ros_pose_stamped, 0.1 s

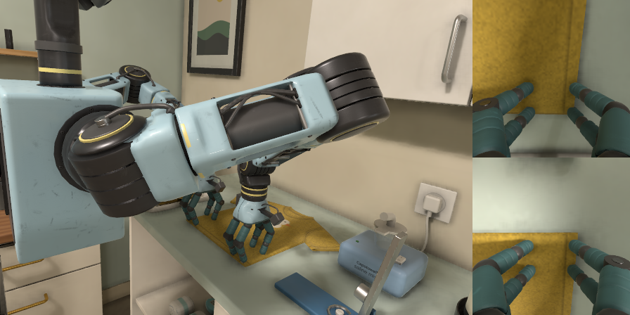R 406 -107 899, 0 0 -100, -100 0 0, 43, tips 19 -30 131, 19 30 131, -19 30 131, -19 -30 131. L 407 100 901, 0 0 -100, -100 0 0, 44, tips 19 30 131, 19 -30 131, -19 -30 131, -19 30 131. Base. Camera -47 -575 1288, 62 74 -25, 78 -63 8
right_pose: {position: {x: 0.4062, y: -0.1065, z: 0.8993}, orientation: {x: -0.706, y: 0.709, z: 0.000, w: 0.002}}
right_gripper: {position: 0.0432}
right_thumb: {thumb_x: 0.0186, thumb_y: -0.0298, thumb_z: 0.1308}
right_index: {index_x: 0.0186, index_y: 0.0296, index_z: 0.1308}
right_middle: {middle_x: -0.0186, middle_y: 0.0296, middle_z: 0.1308}
right_ring: {ring_x: -0.0186, ring_y: -0.0296, ring_z: 0.1308}
left_pose: {position: {x: 0.4067, y: 0.0999, z: 0.9005}, orientation: {x: 0.708, y: -0.706, z: 0.002, w: 0.001}}
left_gripper: {position: 0.0436}
left_thumb: {thumb_x: 0.0186, thumb_y: 0.0299, thumb_z: 0.1307}
left_index: {index_x: 0.0186, index_y: -0.0299, index_z: 0.1311}
left_middle: {middle_x: -0.0186, middle_y: -0.0299, middle_z: 0.1311}
left_ring: {ring_x: -0.0186, ring_y: 0.0298, ring_z: 0.1311}
base: {forward: 0.0000, left: 0.0000, turn_left: 0.000}

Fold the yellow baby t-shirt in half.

right_pose: {position: {x: 0.4058, y: -0.1067, z: 0.8983}, orientation: {x: -0.706, y: 0.709, z: 0.000, w: 0.002}}
right_gripper: {position: 0.0437}
right_thumb: {thumb_x: 0.0186, thumb_y: -0.0300, thumb_z: 0.1309}
right_index: {index_x: 0.0186, index_y: 0.0300, index_z: 0.1309}
right_middle: {middle_x: -0.0186, middle_y: 0.0300, middle_z: 0.1309}
right_ring: {ring_x: -0.0186, ring_y: -0.0300, ring_z: 0.1309}
left_pose: {position: {x: 0.4064, y: 0.0996, z: 0.8985}, orientation: {x: 0.708, y: -0.706, z: 0.002, w: 0.001}}
left_gripper: {position: 0.0441}
left_thumb: {thumb_x: 0.0186, thumb_y: 0.0299, thumb_z: 0.1306}
left_index: {index_x: 0.0186, index_y: -0.0303, index_z: 0.1314}
left_middle: {middle_x: -0.0186, middle_y: -0.0303, middle_z: 0.1314}
left_ring: {ring_x: -0.0186, ring_y: 0.0299, ring_z: 0.1314}
